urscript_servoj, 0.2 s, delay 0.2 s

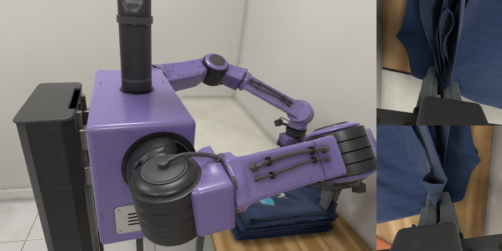R joints 100 2 51 55 -34 -79 -24, 608 -43 93, 0 0 -100, 100 -3 0, 9. L joints 99 24 59 65 -46 -82 -33, 616 177 93, 0 0 -100, -100 4 0, 11. Torso joints 769. Base. Camera 4 -530 638, 26 86 -44, 96 -26 6
servoj([1.7523, 0.0363, 0.8898, 0.9534, -0.5987, -1.3745, -0.4192]) # right
rq_move(231) # right
servoj([1.7249, 0.4115, 1.0255, 1.1409, -0.8076, -1.4287, -0.5760]) # left
rq_move(226) # left
set_torso([0.769])
set_base([0.000, 0.000, 0.0000])

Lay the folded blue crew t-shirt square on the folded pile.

servoj([1.7501, 0.0310, 0.8861, 0.9448, -0.6079, -1.3658, -0.4217]) # right
rq_move(179) # right
servoj([1.7241, 0.4110, 1.0267, 1.1371, -0.8171, -1.4159, -0.5817]) # left
rq_move(180) # left
set_base([0.000, 0.000, 0.0001])
